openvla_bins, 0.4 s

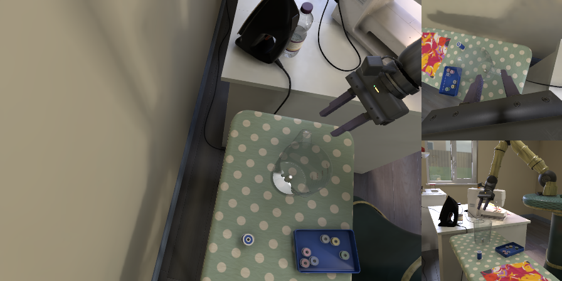R 259 -40 558, -54 49 68, -31 -87 38, 40. Camera 727, 0 -34 -94

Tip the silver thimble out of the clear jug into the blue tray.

100 152 157 128 124 116 92
